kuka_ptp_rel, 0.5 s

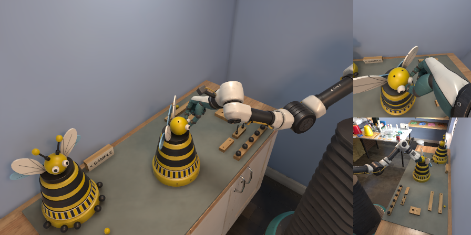R joints 56 -1 60 -37 -87 91, 682 -328 278, 48 1 -88, 2 -100 0, 15, tips 16 26 125, 15 68 126, 6 43 71, -10 41 63, -21 39 57. Torso joints 443. Base. Camera 975 398 928, -25 -73 -63, -95 32 -1

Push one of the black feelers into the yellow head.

PTP_REL {A1 0.01, A2 -0.06, A3 4.05, A4 -0.01, A5 -3.23, A6 -2.44}
GRIP(14.1)
SET_index({index_x 0.1, index_y -1.2, index_z 0.0})
SET_middle({middle_x 0.3, middle_y -0.4, middle_z 2.0})
SET_ring({ring_x 0.1, ring_y -2.1, ring_z 2.2})
SET_little({little_x -0.5, little_y 0.1, little_z 1.1})
